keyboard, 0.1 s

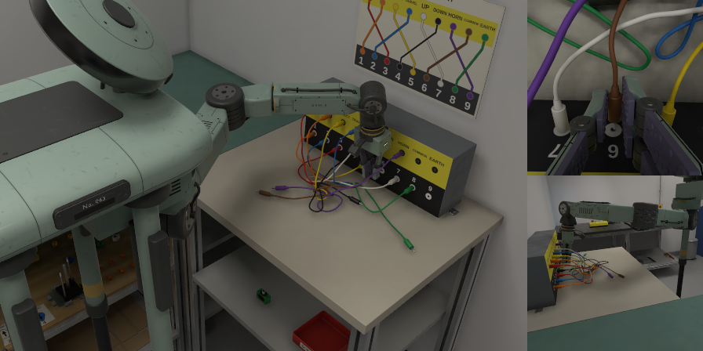R 328 932 1355, 15 98 14, -68 0 73, 12. Base. Camera 997, 2 58 82, 100 -3 0

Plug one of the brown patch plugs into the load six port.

> d2 w2 x12
